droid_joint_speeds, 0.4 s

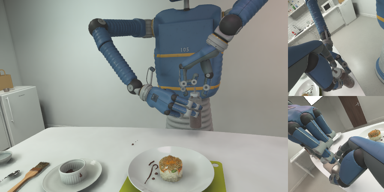R joints 94 23 39 96 -97 30 77, 593 93 136, -37 83 -43, 91 41 0, 50, tips 26 36 198, 42 112 200, 11 113 199, -18 69 90. L joints 122 28 37 103 165 31 101, 589 100 212, 0 0 -100, 4 100 0, 34, tips 27 -33 198, 27 -117 200, 11 -70 120, -18 -65 107. Torso joints 462. Camera 1528 185 447, -91 -33 -25, -32 95 -7

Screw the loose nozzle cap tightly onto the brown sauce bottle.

[0.00, 0.00, 0.00, 0.00, 0.00, 0.00, 0.00, 0.77, 0.000, 0.000, 0.000, 0.000, 0.000, 0.000, 0.000, 0.000, 0.000, 0.000, 0.000, 0.000, 0.00, -0.01, 0.00, 0.00, 0.00, 0.00, 0.00, 0.78, 0.000, 0.000, 0.000, 0.000, 0.000, 0.000, 0.000, 0.000, 0.000, 0.000, 0.000, 0.000, 0.000]
